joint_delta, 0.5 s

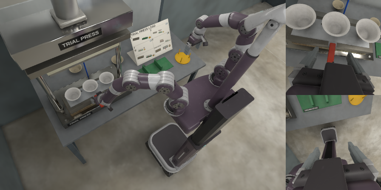R joints -8 -6 5 127 0 54 8, 315 -153 1267, 0 0 -100, 0 -100 0, 94. L joints 51 38 44 72 -88 -31 44, 461 508 1020, 64 -1 -77, -1 -100 1, 94. Torso joints 881. Base. Camera -241 709 2209, 40 -34 -85, -56 -82 7

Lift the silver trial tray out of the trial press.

L486601506410553507459461 B500500500
